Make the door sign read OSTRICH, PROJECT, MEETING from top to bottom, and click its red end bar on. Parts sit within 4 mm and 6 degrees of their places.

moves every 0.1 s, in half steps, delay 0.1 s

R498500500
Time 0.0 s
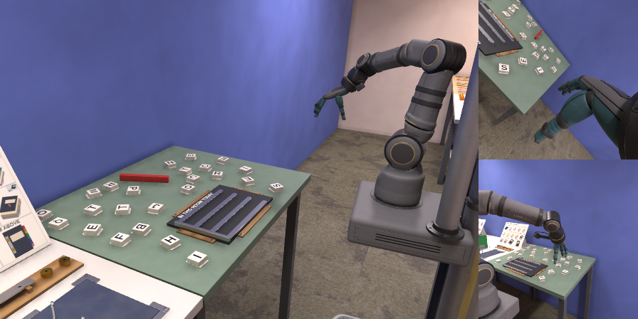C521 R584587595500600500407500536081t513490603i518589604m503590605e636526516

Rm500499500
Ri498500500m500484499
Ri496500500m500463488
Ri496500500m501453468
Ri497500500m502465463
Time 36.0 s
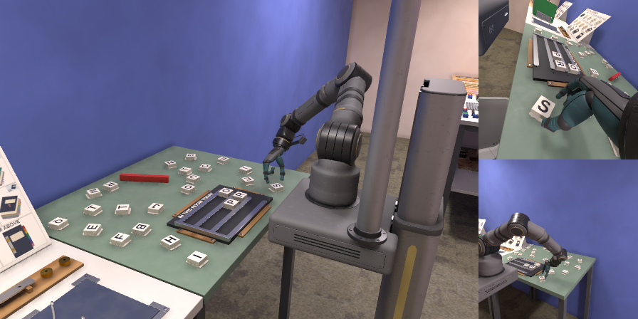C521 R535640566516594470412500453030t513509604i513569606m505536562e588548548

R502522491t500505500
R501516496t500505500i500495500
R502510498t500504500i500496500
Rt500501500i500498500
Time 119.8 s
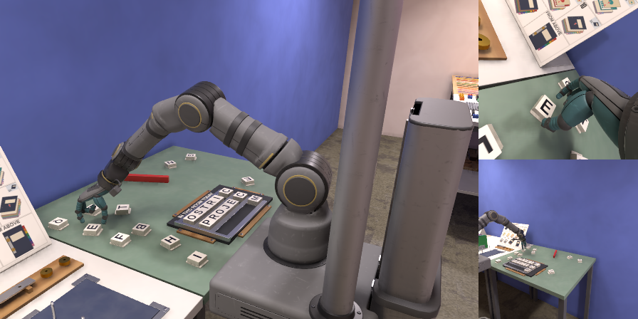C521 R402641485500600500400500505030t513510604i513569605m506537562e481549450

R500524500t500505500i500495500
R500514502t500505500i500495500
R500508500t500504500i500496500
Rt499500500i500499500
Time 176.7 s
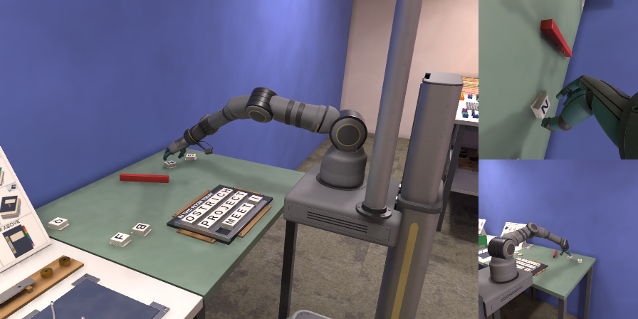C521 R437638608466575557415501447030t513510604i512569605m506536562e520569542

hold
hold
hold
hold
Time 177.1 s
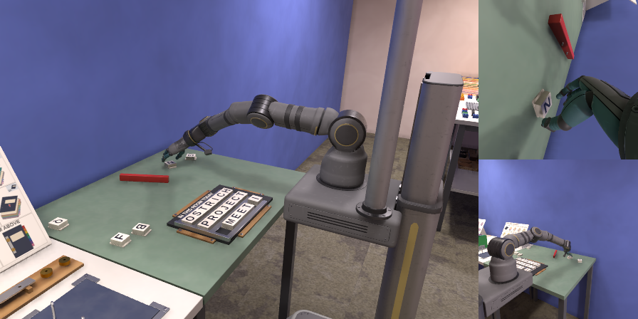C521 R435640610460574554419500441030t513510604i512569605m506536562e521574547

hold
R502500500
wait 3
R500510500
R500520498498502498500t500503500i500497500
R500526498t500505500i500495500
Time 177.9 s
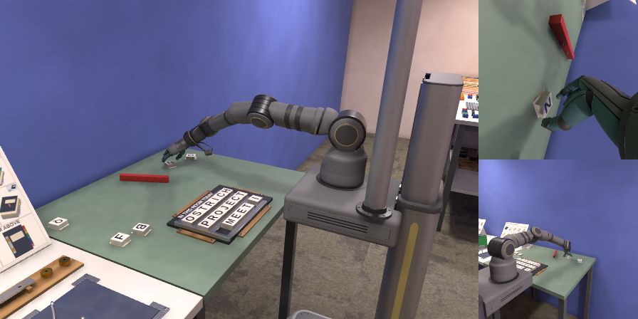C521 R435641610460574554419500441030t513510604i512569605m506536562e521574547

R500522500t500505500
R500514502t500505500i500495500
R500508502t500504500i500496500
Ri501496500
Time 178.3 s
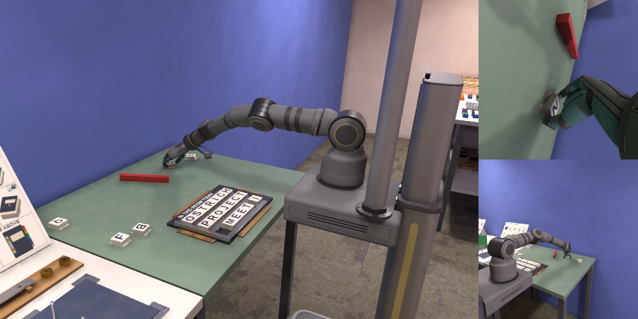C521 R435644610461575554419500442023t513514604i512564605m506536562e521576548

R500496500t501516497i502484496m500500499
R500480500t502528491i504472490m500500497
R502462498500502500500t503530490i504472489
R515450486500514500500t502526492i504475492m500500497
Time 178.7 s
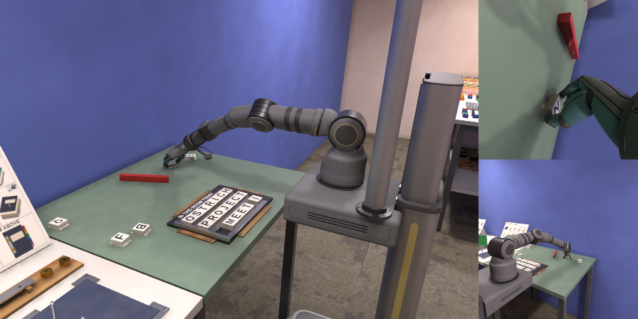C521 R435644610461575554419500442018t513517604i512560605m506536561e521576548

R534452470500532500500t501521494i503479494m500500497
R561458443500560502500t501515496i501484496
R587468423500582500500t501511498i501488498m500500497e500390346
R607482408500598498500t501508499i502491499e510418324
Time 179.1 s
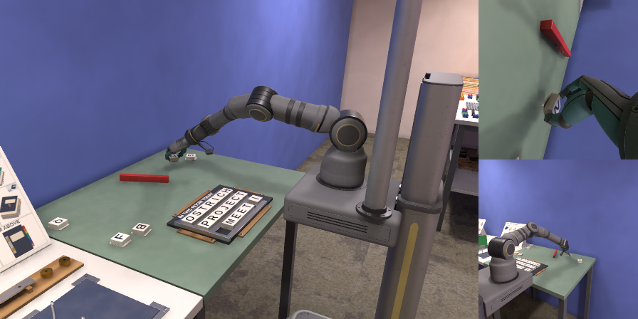C521 R441635604472574561408499460018t513517604i512560605m506536557e519558531

R616492406499604496500t500506499i501493499m500500497e519458319
R615498409499606496500t501505499i501495499m500501499
R613498411500606498500t500504499i500496499m500501500
R611498411502604498500t500503499i500497499m500500502
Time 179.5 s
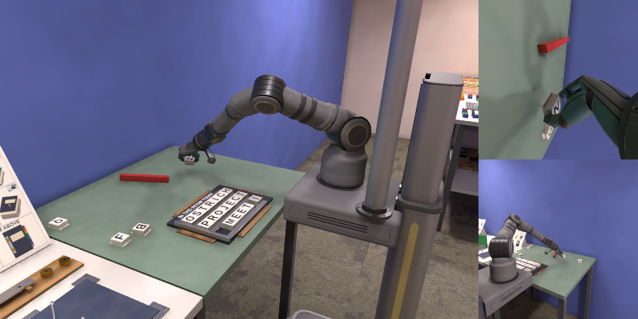C521 R458634591506575566401499510020t513516604i513561606m506537554e522553508

R612500413502604498500t500505499i500495499m500500503
R612500413502606498500t501509499i501491499m500500502
R612500415500606498500t501515497i502485497m500501500
R614500415500606498500t502521495i503480494m500500498
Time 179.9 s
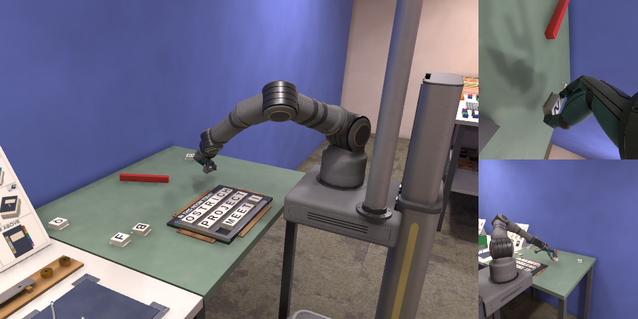C521 R481634574546575547429500570020t513517604i512561605m506537557e528554490

R615500417500604498500t501517497i502484496
R615498417500606498500t501512498i502488497m500500498
R615500419500606498500t500509498i501491498m500500498
R615502419500606498500t501507499i501494499m500501498
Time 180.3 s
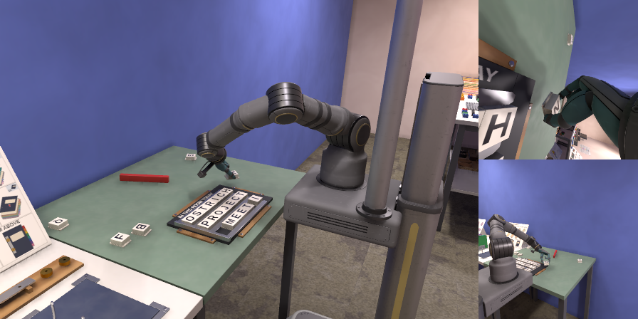C521 R501634559565575513481500598019t513517604i513560605m506537554e530553488

R614508421500600498500t500505499i500495499m499500500
R594512436500584498500i500496499m500500501
R568516454500562498500i500495499m500499502
R538512477500536498500t500508499i501493499
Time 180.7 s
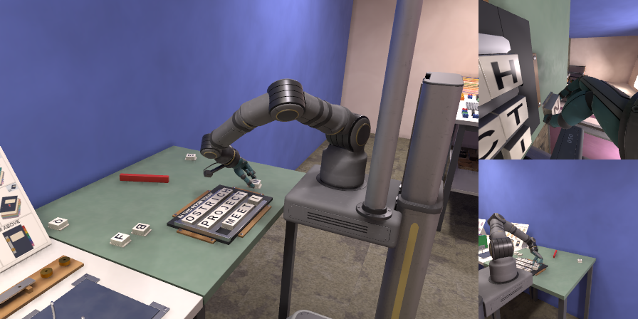C521 R517635546563575480530500595020t513516604i512561605m505537554e530552489

R516508490t501512498i502489498
Rt501514497i502487497m500501499
hold
Rt501511498i501488498m500501498
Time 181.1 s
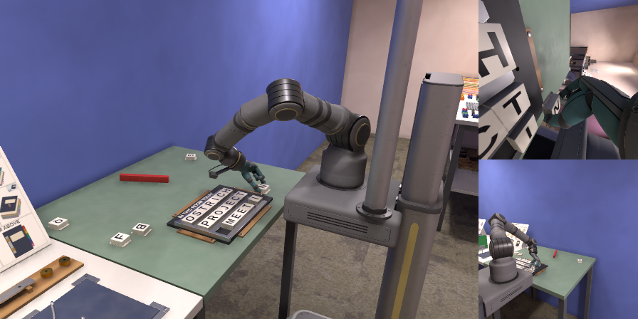C521 R522637543560575471545499590019t513517604i513561605m505537555e530552490

Ri501489498
hold
R502508502498500500500t500508499i501491498
R503522503498500498500t500507499i501492499
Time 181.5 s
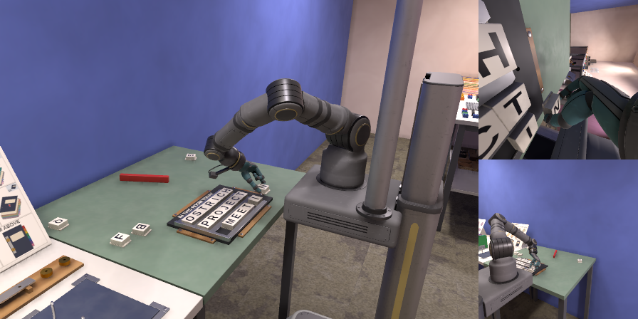C521 R522637543560575471545500589019t513517604i512561605m505538553e530552490

R503532503t500504500i501496500
R500530502t500501500i500501500
R499520496t500499500
R495508489i500501500
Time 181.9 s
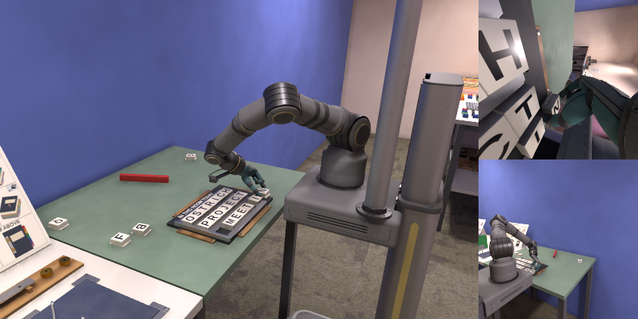C521 R522641543560574470545500589021t513516605i512562606m505538553e528555490

R490502482t500498500i500502500
R485500471t500497500i500503500
R481498463t500493500i500507500m500499503
R479498460t500495500i500505500m500500505
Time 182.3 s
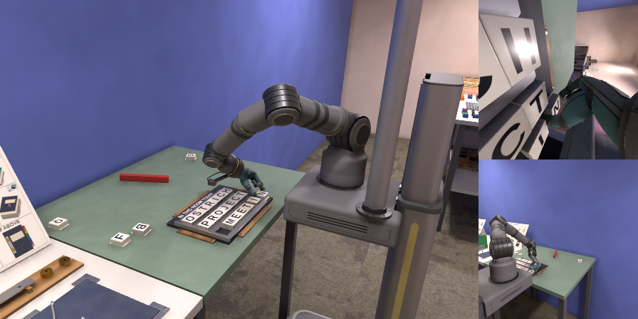C521 R520642539560574470545500589025t513514605i512565606m505538553e528555489

R479498460m500500505
R479500460m500500505
R482500465m500499504
R489500480498500500500m500499504
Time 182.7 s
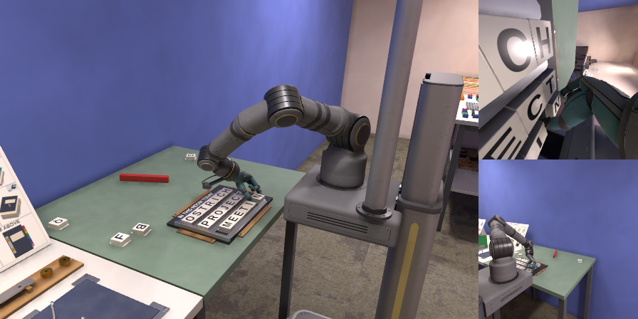C521 R517642533560574470545500590031t513510605i512569606m505537559e529555488

hold
hold
hold
hold
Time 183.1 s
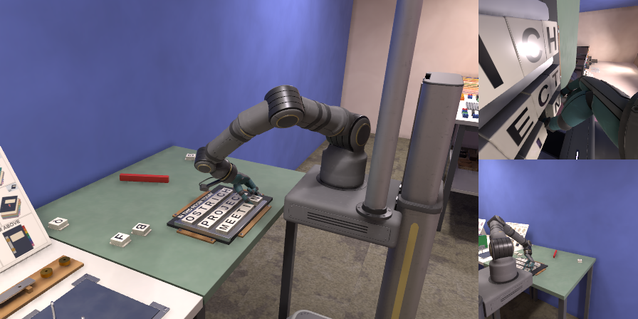C521 R516642530560574470545501590031t513509605i512569606m505536562e529555487

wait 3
R500480502e506494492
R497462507
R489452523503496505500
R476458546507494513500
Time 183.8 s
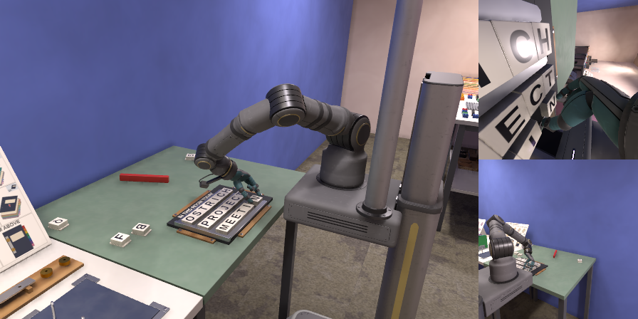C521 R515637531560575470544501590031t513509605i512569606m505536562e531553487

R454472580511490522500
R437484611513486530500
R427492629516484535500
R424496638517482537500
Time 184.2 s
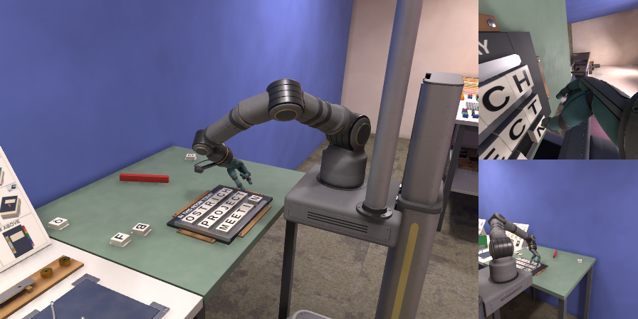C521 R506634547549585479538501593031t513509605i512569606m505536562e529552491

R422498638515482540500
R422498638515482542500
R422498638514482542500
R424498638514482542500
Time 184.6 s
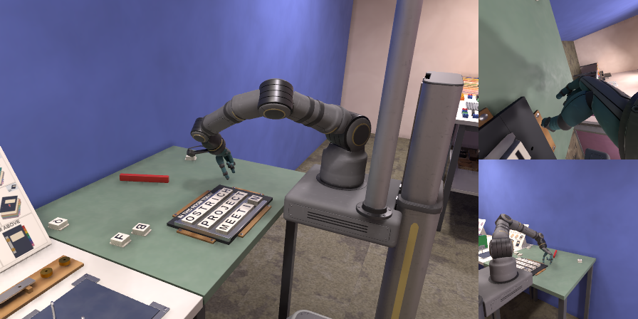C521 R494634567533594489530501595031t513509605i512569606m505536562e525553498

R423498640512482542500
R423500640512482542500
R423500640510482543500
R425500640510482543500
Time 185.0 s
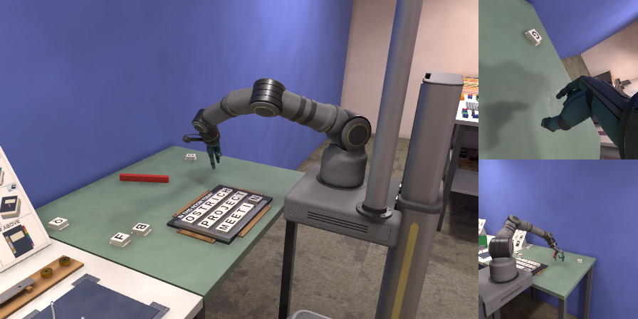C521 R478634593508600498519500598031t513509605i512569606m505536562e520556514

R425500640508482545500
R425504640506482546500
R423510640506482544500
R426520636503484542500
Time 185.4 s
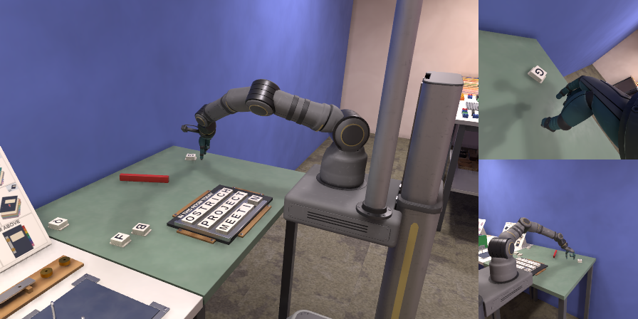C521 R464634617484599501509500600031t513509605i512569606m505536562e519561533

R439528612504486536500
R459530581502490528500
R478522546502494518500
hold
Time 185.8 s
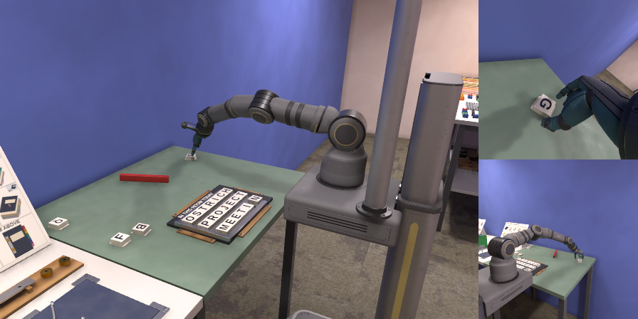C521 R455638632469595501502500600031t513509605i512569606m505536562e522570548

hold
R498500500
hold
hold
R496512501
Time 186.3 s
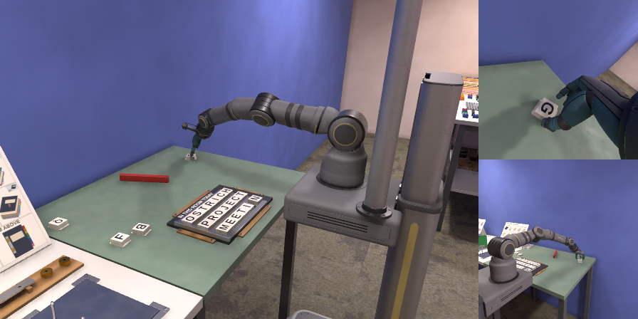C521 R454639633466594501502500600031t513509605i512569606m505536562e523573551

R492524500t500503500i501498500
R492530500t500505500i501496500
R492524500i500495500
R496516499t500505500i500495500
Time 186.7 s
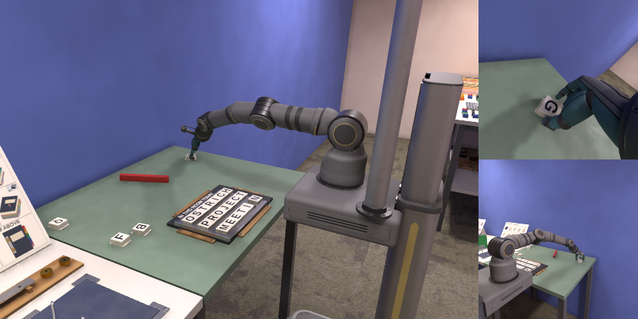C521 R453643633466594501502500600025t513513605i513566606m505536562e523577552

R498508500t500504500i500495500
Rt499500500i500498500
R500496502t500511498i501488497m500500499
R500480502t502524493i503476492m500500497
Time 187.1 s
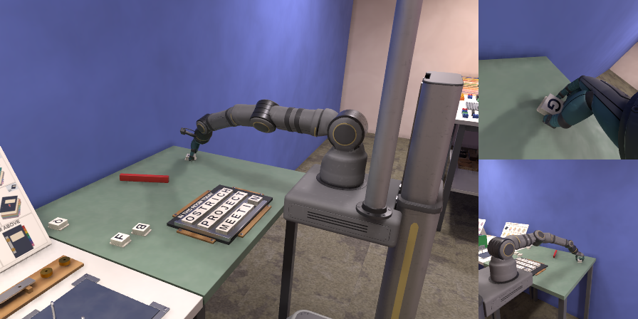C521 R453645633466594501502500600021t513515605i513562606m505536562e523579553

R502462500498498500500t503530490i504471489
R513450485498484500500t502526492i503475492m500500497
R531454466498468500500t502523493i503477493m500500497
R556464438498444500500t501519495i503481495
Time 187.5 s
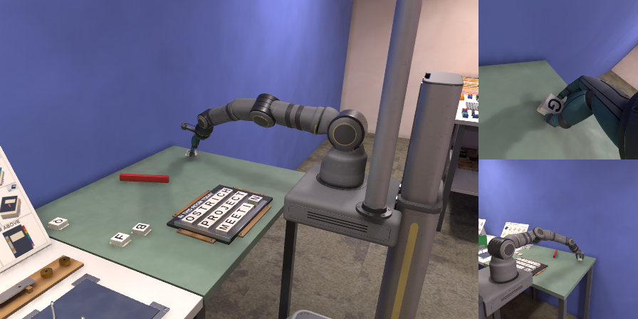C521 R454639632465594499498500600018t513518604i512560605m506536559e523574552

R571474414498426498500t501512497i503486497m500500497
R575482397500414498500t500508498i502490498e638360578
R574484391500408500500t500506499i501493499m500500497e661404595
R576486391500404500500t500504499i500495499
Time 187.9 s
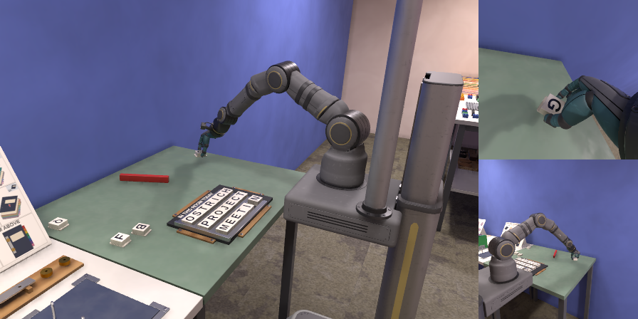C521 R466636618470594485458501591019t513517604i513560605m506536556e535548556

R580488390500400502500t500507499i500493499m500501499
R583490387498396502500t501510498i501491498m500501499
R587492386498394502500t501513498i502487497
R589494384496394501500t501513498
